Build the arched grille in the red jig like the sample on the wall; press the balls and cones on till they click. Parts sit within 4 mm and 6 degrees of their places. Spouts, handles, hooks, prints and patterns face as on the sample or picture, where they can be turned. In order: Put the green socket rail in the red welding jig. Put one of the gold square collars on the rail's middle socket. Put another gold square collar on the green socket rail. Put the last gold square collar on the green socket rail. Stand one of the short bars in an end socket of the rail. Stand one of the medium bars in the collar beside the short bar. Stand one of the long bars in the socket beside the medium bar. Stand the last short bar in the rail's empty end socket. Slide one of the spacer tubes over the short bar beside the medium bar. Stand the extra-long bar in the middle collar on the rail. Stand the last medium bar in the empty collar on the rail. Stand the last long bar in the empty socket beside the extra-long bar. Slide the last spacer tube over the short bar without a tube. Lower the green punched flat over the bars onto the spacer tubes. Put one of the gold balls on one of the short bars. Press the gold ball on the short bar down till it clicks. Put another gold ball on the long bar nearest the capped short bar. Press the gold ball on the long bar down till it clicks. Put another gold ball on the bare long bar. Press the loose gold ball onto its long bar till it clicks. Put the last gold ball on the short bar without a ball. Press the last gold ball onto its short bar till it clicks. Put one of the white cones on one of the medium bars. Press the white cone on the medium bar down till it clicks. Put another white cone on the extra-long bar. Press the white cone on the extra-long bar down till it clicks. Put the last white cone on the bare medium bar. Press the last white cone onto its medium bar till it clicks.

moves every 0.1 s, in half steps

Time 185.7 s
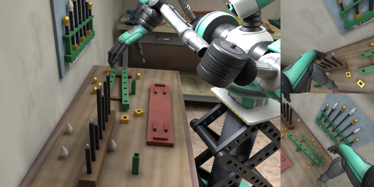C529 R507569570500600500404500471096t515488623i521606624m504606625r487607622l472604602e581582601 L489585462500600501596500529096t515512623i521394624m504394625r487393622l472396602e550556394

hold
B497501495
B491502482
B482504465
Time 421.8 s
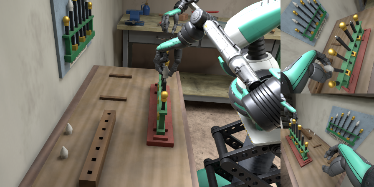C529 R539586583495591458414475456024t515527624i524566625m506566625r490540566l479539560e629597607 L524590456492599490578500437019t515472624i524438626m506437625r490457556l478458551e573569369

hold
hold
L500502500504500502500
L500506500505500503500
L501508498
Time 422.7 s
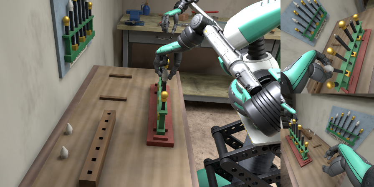C529 R539586583496591458414475456024t515527624i524566625m506566625r490540566l479539560e629597607 L524593456491599492578502437019t515472624i524438626m506437625r490457556l478458551e574571367

hold
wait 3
L500500500
L500502500t501492499i499506499m500503499
L500504500t500497500i500502500m500501500
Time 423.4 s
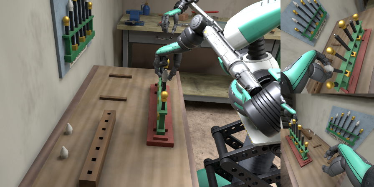C529 R539586583495591458414475456024t515527624i524566625m506566625r490540566l479539560e629597607 L524594456491599492578502437020t515472625i524438626m506437625r490457556l478458551e574572367

Lt500501500i500499500m500499500
Li500498500m500498500
Lt500502500i500498500m500498500
L503502499t500502500i500497500m500497500
L504498495t500503500i500497500m500497500
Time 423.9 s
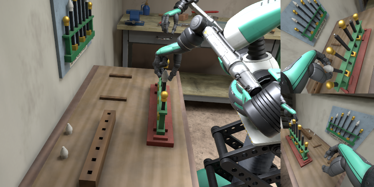C529 R539586583496591458414475456024t515527624i524566625m506566625r490540566l479539560e629597607 L524594456491599492578502437025t515474625i524436626m506434625r490457556l478458551e574572367

L504488495t500501500i500496500r500501502l500501502
L503476499t500494500i500506500m500504500r500503510l501503509
L502472501t500492500m500505500
L500474500t500492499i500508499m500505500
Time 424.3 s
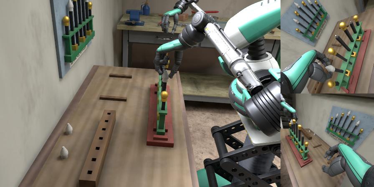C529 R539586583495591458414475456024t515527624i524566625m506566625r490540566l479539560e629597607 L524590455491599492578502437020t515471625i524437626m506436626r490460564l479461558e574571368

L500484500t500493500i500505499m500505500
Lt500498499m500501499
Lt501495499i499504499m500502499r500500499l500500499
Lt500498500i500501500m500502500r500500501l500500501
Lt500497499i500501499m500501500r500499500l500499500
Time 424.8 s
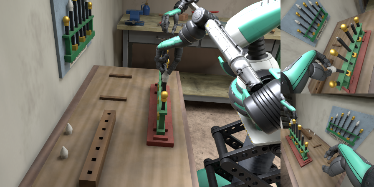C529 R539586583495591458414475456024t515527624i524566625m506566625r490540566l479539560e629597607 L524588455491599492578502437009t515465624i524443625m506440625r490460566l479461559e573570368

Lt501495498i500503499m500502499r500499498l500499498
Lt501497499i499502499m500500499r500500497
Li499503500m500501500r500500497
Lt500497499i499503499m500501500r500500497l500500498
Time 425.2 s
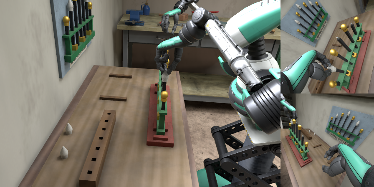C529 R539586583495591458414475456024t515527624i524566625m506566625r490540566l479539560e629597607 L524588455491599492578502437007t515463624i523443625m506441624r490460563l478460557e573570368

Lt501495499i499504499m500502500r500500497l500500498
L501504498r500500497l501499498
L501512498l501499498
L501522498r500499498l500499498
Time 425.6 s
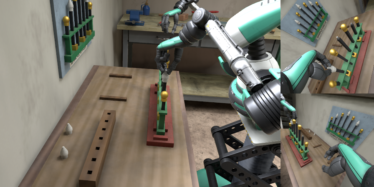C529 R539586583495591458414475456024t515527624i524566625m506566625r490540566l479539560e629597607 L524589455490599493578503437005t515463624i523444625m506442624r490459560l479459555e574571368

L498532499i500503499
L496538498l500500499
L497540496t501495498e505508494
hold
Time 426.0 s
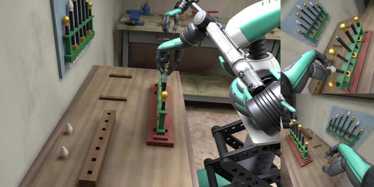C529 R540586583495591458414475456024t515527624i524566625m506566625r490540566l479539560e629597607 L524590455489599494578505438006t514463623i524444625m506441624r490459559l478459553e574571367

L497536496
Lr500500501l501501501
Lr500500502l501501502
hold
Lr500500502
Ll500500501
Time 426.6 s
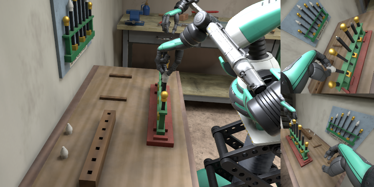C529 R540586583495591458414475456024t515527624i524566625m506566625r490540566l479539560e629597607 L524590455489599494578505438006t514463623i524444625m506441624r490459561l479460556e575571367

hold
L497536496
L497538496
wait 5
L497518496t501497500i500501500m500501500
L497498496t500501500i500501500m500501500
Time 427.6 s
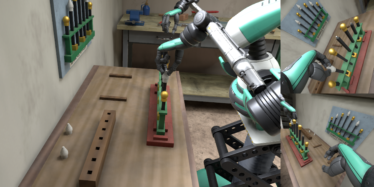C529 R540586583495591458414475456024t515527624i524566625m506566625r490540566l479539560e629598607 L525590455490599493578504437007t514463623i524443625m506440625r490459562l479460556e574571367

L496480498i500499500m500499500
L495466497t500502500i500498500m500498500
L486462491501494498500t500502500i500497500m500496500
L469474481503490499500t500504501i500495500r500500502l500500502
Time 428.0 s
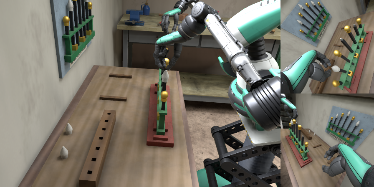C529 R539586583495591458414475456024t515527624i524566625m506566625r490540566l479539560e628598607 L522583454492599493579502439011t514466623i524441625m506438625r490459562l479460556e573569369

L439500465503486499500t501510501i500490500m500492500r500501503
L415526451504486497500t501513501i500487500m500490500e495516496
L404542446504486497500r500500502l500500501e494520495
L404548446503484499500r500500502l500500501e491522496
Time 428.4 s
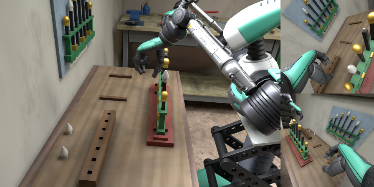C529 R539586583495591458414475456024t515527624i524566625m506566625r490540566l479539560e628598607 L505589445494600494585502447035t515478624i524428625m506428625r490459565l478460558e572571369

L407554448503484499500e488524497
L407558448503484499500e484522501
L407558448503486499500l500501501
L407558448504486500500
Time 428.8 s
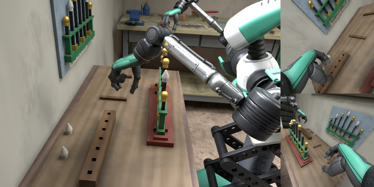C529 R539586583495591458414475456024t515527624i524566625m506566625r490540566l479539560e629597607 L486600434496600496590501457037t515479624i524427625m506428625r490460566l478461559e569576369

L406558450504484500500
L406558450503484499500l501500500
L406558450502484501500
L407558448502486501500e465514528
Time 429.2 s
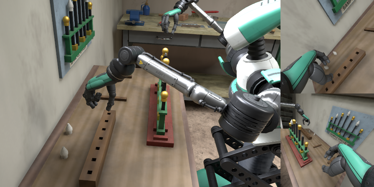C529 R539586583495591458414475456024t515527624i524566625m506566625r490540566l479539560e629597607 L467612424498600498595501467037t515479624i524427625m506428625r490460566l479461559e562580373

L407558448504486500500e462514535
L408558451504484500500
L410560452502484501500
L413564455502484501500
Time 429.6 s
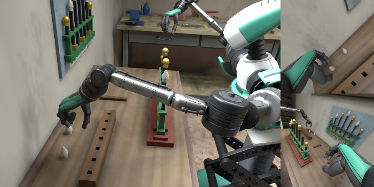C529 R539586583495591458414475456024t515527624i524566625m506566625r490540566l479539560e629597607 L449624413499600499597500478037t515479624i524427625m506428625r490460566l479461559e554584382

L429572463503486499500
L450574475502488501500
L475560488502492501500
L490540498
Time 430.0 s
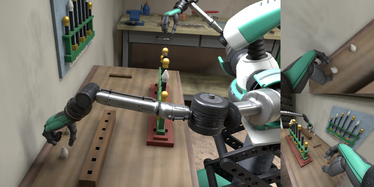C529 R539586583495591458414475456024t515527624i524566625m506566625r490540566l479539560e629597607 L440637409500600501599500485037t515479624i524427625m506427625r490460566l479461559e547591391

L497518501501498503500
hold
hold
hold
hold
